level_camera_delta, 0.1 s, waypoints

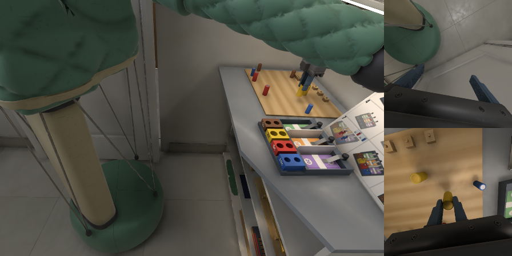R 532 437 830, 1 100 0, 6 0 -100, 24. L -624 650 909, 0 100 0, -77 0 63, 110. Base. Camera 1306, 5 65 75, 100 -7 0

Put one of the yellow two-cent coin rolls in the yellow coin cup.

R458491432500500500477 L500500500500500500500 B500500500
